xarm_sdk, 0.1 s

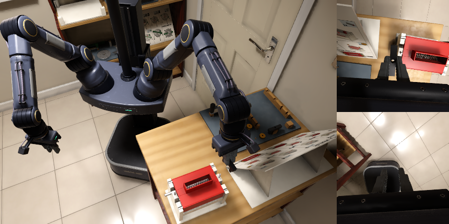R 504 -149 112, 0 0 -100, 5 -100 0, 24. L 482 550 243, 17 12 -98, 60 -80 0, 13. Base. Camera 875 444 969, -60 -15 -79, -21 98 -3
right.set_servo_cartesian([503.8, -148.8, 111.7, 179.9, -0.1, 2.7])
right.set_gripper_position(182)
left.set_servo_cartesian([481.8, 549.8, 242.8, 180.0, -12.0, 36.6])
left.set_gripper_position(99)
base.move(0.0, 0.0, 0.0)

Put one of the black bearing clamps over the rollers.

right.set_servo_cartesian([503.7, -148.8, 111.7, 179.9, -0.1, 2.7])
left.set_servo_cartesian([500.9, 533.6, 212.7, 180.0, -12.0, 32.6])
left.set_gripper_position(2)
